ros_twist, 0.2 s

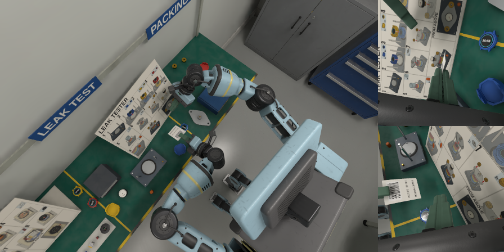R 691 -72 179, 9 61 -79, 99 -13 1, 0. L 573 -2 148, 87 0 -49, -49 0 -87, 0. Base. Camera 479 143 1003, 11 -23 -97, -78 -63 6

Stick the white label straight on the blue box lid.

right_twist: {linear: {x: 0.000, y: 0.000, z: 0.000}, angular: {x: 0.00, y: 0.00, z: 0.00}}
right_gripper: {position: 0.000}
left_twist: {linear: {x: 0.002, y: -0.001, z: -0.001}, angular: {x: 0.00, y: 0.00, z: 0.00}}
left_gripper: {position: 0.000}
cmd_vel: {linear: {x: 0.000, y: 0.000}, angular: {z: 0.00}}
